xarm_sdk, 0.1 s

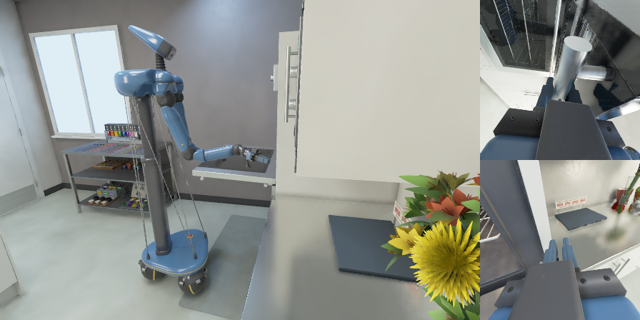R 659 -419 221, 73 -66 -18, -65 -75 12, 14. L 431 308 30, 74 -67 6, -6 3 100, 27. Base. Camera 358 -1762 663, 10 95 -30, 99 -11 -2
right.set_servo_cartesian([658.9, -418.9, 220.7, 146.1, -77.6, -7.6])
right.set_gripper_position(124)
left.set_servo_cartesian([430.6, 307.6, 30.4, 86.4, -1.2, 47.8])
left.set_gripper_position(246)
base.move(0.0, 0.0, 0.0)

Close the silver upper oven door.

right.set_servo_cartesian([648.5, -477.7, 220.3, 136.6, -76.9, -3.9])
right.set_gripper_position(250)
left.set_servo_cartesian([431.8, 307.2, 31.4, 86.4, -1.2, 47.8])
left.set_gripper_position(94)
base.move(0.1, 0.0, 0.0)
